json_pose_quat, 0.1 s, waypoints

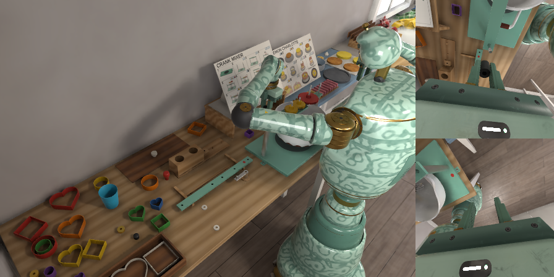R 253 -422 1118, 0 1 -100, -25 -97 -1, 42. L 405 158 1118, 0 0 -100, -100 1 0, 20. Base. Camera -275 1140 1943, 56 -52 -65, -68 -73 0
{"right": {"position": [0.253, -0.422, 1.118], "rotation": [0.007, -0.992, 0.128, 0.001], "gripper": 0.042}, "left": {"position": [0.405, 0.158, 1.118], "rotation": [0.002, -0.705, 0.709, 0.001], "gripper": 0.020}, "base": [0.000, 0.000, 0.000]}

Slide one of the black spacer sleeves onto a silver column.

{"right": {"position": [0.253, -0.420, 1.118], "rotation": [0.002, -0.991, 0.132, 0.002]}, "left": {"position": [0.406, 0.160, 1.117], "rotation": [0.001, -0.705, 0.709, 0.000], "gripper": 0.001}, "base": [0.000, -0.020, 0.002]}
